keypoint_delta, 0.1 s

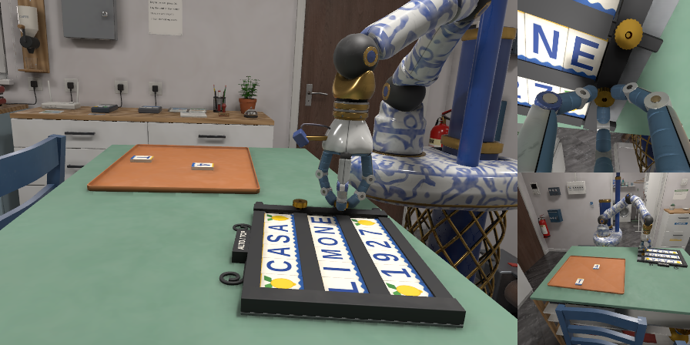R 161 218 695, 0 100 0, 25 0 97, 19, tips 0 -17 145, 16 9 146, -16 8 146. Base. Camera 259, 1 24 97, 100 -4 0

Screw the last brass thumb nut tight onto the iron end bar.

R498499501499501495501501504t500499500i502501500m499501500 B500500500
